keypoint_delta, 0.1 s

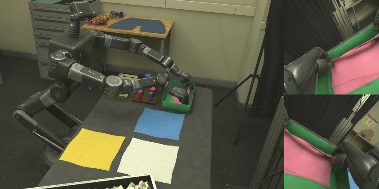R 295 897 1418, 33 94 5, 92 -31 -24, 0, tips 15 49 123, 16 64 125, 7 45 63, -10 43 56, -22 42 51. L 344 898 1614, 27 94 -19, -92 31 23, 0, tips 16 -51 123, 15 -66 124, 6 -45 63, -10 -43 56, -22 -42 51. Base. Camera 932, 2 51 86, 100 -4 0

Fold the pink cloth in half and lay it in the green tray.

R499496500496502501505499499t501511495i502488496m500500500r500500500l500500500 L499496500499501500499501500t500491496i502512497m500500500r500500500l500500500 B500500500
